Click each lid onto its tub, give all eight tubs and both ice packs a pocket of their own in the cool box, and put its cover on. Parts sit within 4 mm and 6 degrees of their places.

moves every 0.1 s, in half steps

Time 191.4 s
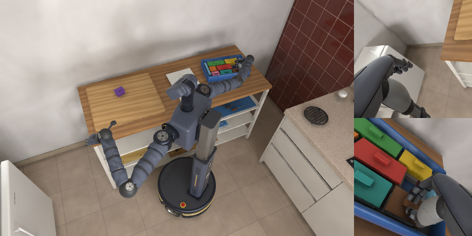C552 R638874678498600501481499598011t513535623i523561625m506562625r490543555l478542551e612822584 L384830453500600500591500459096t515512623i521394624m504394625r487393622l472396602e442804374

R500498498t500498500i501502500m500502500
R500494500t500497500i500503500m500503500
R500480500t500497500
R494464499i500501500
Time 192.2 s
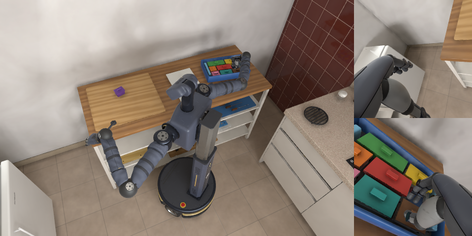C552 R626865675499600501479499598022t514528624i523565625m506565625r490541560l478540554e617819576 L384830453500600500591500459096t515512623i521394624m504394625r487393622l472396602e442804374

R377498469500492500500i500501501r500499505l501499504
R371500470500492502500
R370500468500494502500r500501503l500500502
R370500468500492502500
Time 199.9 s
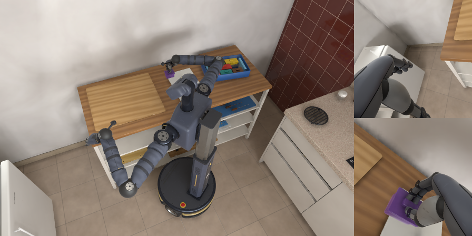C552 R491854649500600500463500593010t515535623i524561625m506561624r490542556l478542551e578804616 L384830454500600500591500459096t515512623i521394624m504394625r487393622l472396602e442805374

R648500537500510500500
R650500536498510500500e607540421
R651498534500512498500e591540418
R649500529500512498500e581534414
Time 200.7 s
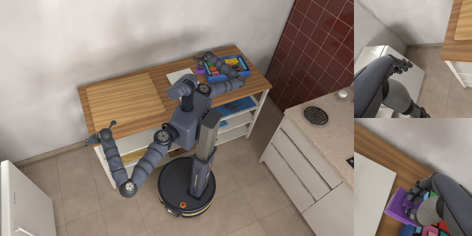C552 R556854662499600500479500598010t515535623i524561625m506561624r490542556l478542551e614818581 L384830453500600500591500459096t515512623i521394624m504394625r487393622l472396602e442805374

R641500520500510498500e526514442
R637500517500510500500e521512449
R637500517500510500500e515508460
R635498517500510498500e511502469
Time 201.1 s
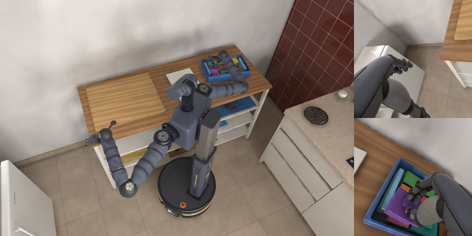C552 R586854666499600500486500599010t515535623i524560625m506561624r490542556l478542551e619821570 L384830453500600500591500459096t515512623i521394624m504394625r487393622l472396602e442805374

R633498518500512498500e508500479
R631500518500512498500e503500492
R629500518500510500500
R627498517500510500500
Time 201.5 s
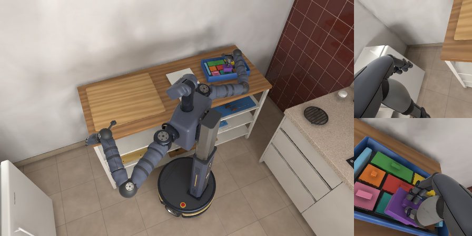C552 R615854670499600499494500600010t515535623i524560625m506561624r490542556l478542551e620821567 L384830454500600500591500459096t515512623i521394624m504394625r487393622l472396602e442805374

R623498517500512498500
R611498515500510498500
R591500513500508498500
R559500510
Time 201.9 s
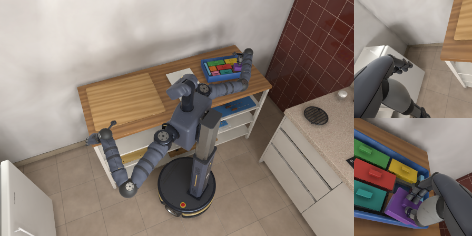C552 R636854672499600499501501600010t515535623i524560625m506561624r490542556l478542551e618819573 L384830454500600500591500459096t515512623i521394624m504394625r487393622l472396602e442805374

R530498505500504498500
R510498502
R502498500
hold
hold
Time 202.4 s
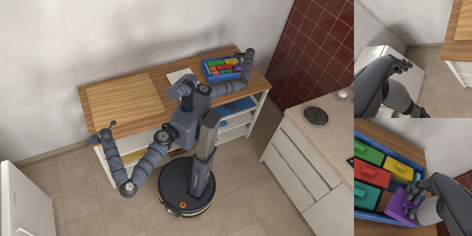C552 R640854673500600499502501600010t515535623i524560625m506561624r490542556l478542551e618818575 L384830453500600500591500459096t515512623i521394624m504394625r487393622l472396602e442805374

hold
B500500507
B500500518
B500500533
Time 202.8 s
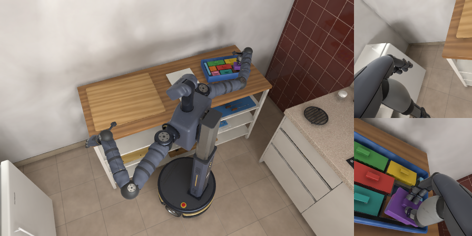C552 R633854677500600499499501600010t515535623i524560625m506561624r490542556l478542551e616818577 L385830449500600500593500462096t515512623i521394624m504394625r487393622l472396602e444805372

R496498501 L498500498 B500500545
L499500496 B500500555
R496498501 B500500563
B500500569
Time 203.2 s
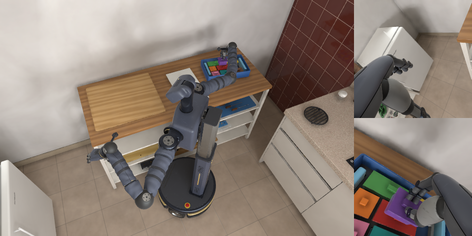C552 R597854693500600499482501598010t515535623i524560625m506561624r490542556l478542551e600818590 L393830424500600500598500479096t515512623i521394624m504394625r487393622l472396602e463805360

R498498500500498500500 L502500498 B500500574
B500500575
B500500575
B500500571
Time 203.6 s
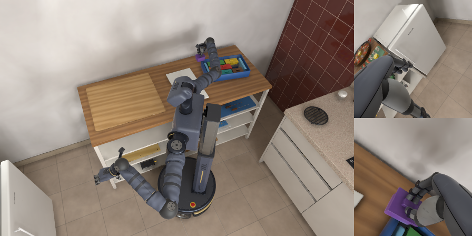C552 R548854703500600499459501591010t515535623i524560625m506561624r490542556l478542551e574818603 L411830395500600500600500501096t515512623i521394624m504394625r487393622l472396602e493805349

B500500566
B500500557
R502500498 L498500500 B500500548
B500500536
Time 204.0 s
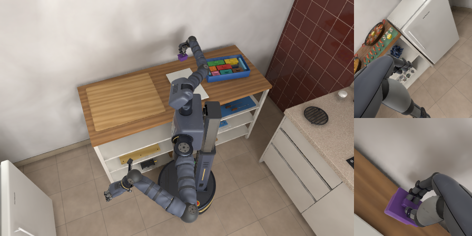C552 R512854703500600499445501583010t515535623i524560625m506561624r490542556l478542551e552818610 L427830377500600500598500518096t515512623i521394624m504394625r487393622l472396602e517805345

R504500501t504525489r500501500 B500500524
L500500502 B500500511
R504498501 L499500504 B495500496
B484500479
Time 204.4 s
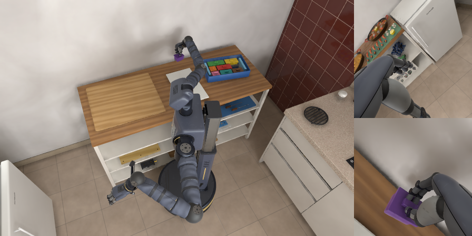C552 R507854703501600500442501582010t515535623i524561625m506561624r490543556l478542551e548818611 L429830375500600500598500520096t515512623i521394624m504394625r487393622l472396602e523805345

R508500501502502502500 L502498500 B471501462
R514500500 B461502448
R516500499 L510494502 B453503438
R508498499 B448503434
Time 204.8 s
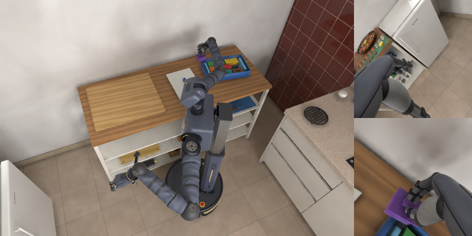C552 R565854703500600500458500591010t515535623i524561625m506561624r490543556l478542551e582818605 L431830394500600500600500503096t515512623i521394624m504394625r487393622l472396602e518805347

R500496498500500500500 L500502500 B447503434
R496496497 B449503436
L498502498 B455503443
B465502455
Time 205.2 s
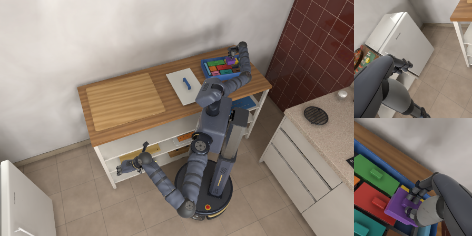C552 R627854691500600500476500597010t515535623i524561625m506561624r490543556l478542550e627818592 L438830412499600500599501485096t515512623i521394624m504394625r487393622l472396602e513805350

R494498501 B476501471
L492504499 B489501487
R485496504 L492504497
hold
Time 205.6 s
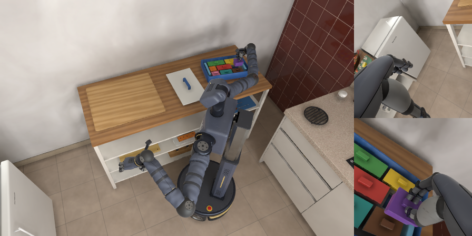C552 R637854688500600500479500598010t515535623i524561625m506561624r490543556l478542550e639818587 L439830415500600500598500481096t515512623i521394624m504394625r487393622l472396602e513805351

R496500499
hold
hold
hold
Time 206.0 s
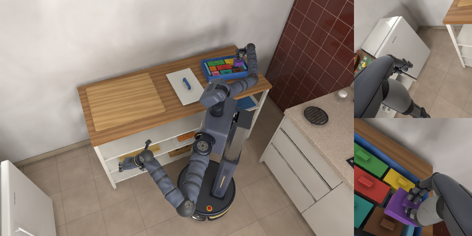C552 R638854688500600500479500598010t515535623i524561625m506561624r490543556l478542550e639818586 L439830415500600500598500481096t515512623i521394624m504394625r487393622l472396602e513805351

hold
hold
hold
R502500514
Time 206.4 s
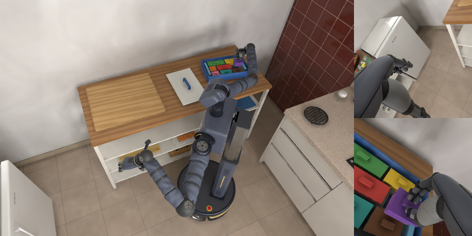C552 R638854688500600500480500598010t515535623i524561625m506561624r490543556l478542550e639818586 L439830415500600500598500481096t515512623i521394624m504394625r487393622l472396602e513805351

R499504528502498500500
R496512534504496501500
R499518532
R499512520
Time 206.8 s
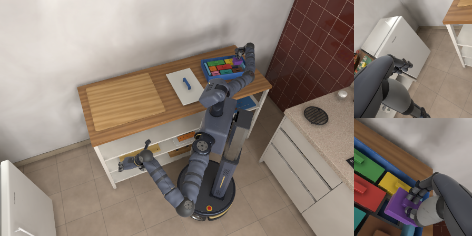C552 R637857695499600502478498597010t515535623i524561625m506561624r490543556l478542550e633818593 L439830416500600500598500481096t515512623i521394624m504394625r487393622l472396602e513805351

hold
hold
hold
hold
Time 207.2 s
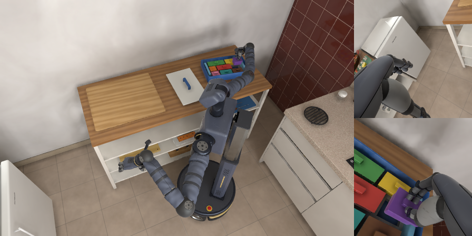C552 R637857695500600502478498597010t515535623i524561625m506561624r490543556l478542550e633818594 L439830415500600500598500481096t515512623i521394624m504394625r487393622l472396602e513805351

hold
R502522500
R502542498
R500548498502500502500
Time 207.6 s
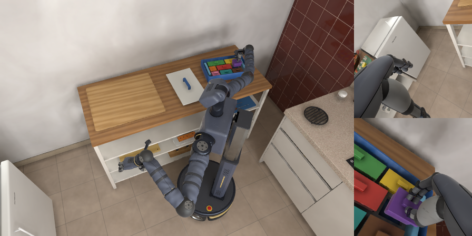C552 R637863695499600502478498597010t515535623i524561625m506561624r490543556l478542550e632820593 L439830415500600500598500481096t515512623i521394624m504394625r487393622l472396602e513805351

R500546500
R500536500
R500524500
R500520500
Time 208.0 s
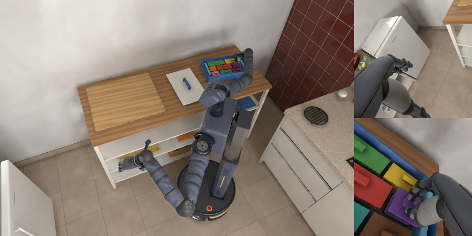C552 R637870695499600502478497597010t515535623i524561625m506561624r490543556l478542550e632824593 L439830415500600500598500481096t515512623i521394624m504394625r487393622l472396602e513805351

R498518500
R498516500
R500514498
R500508498
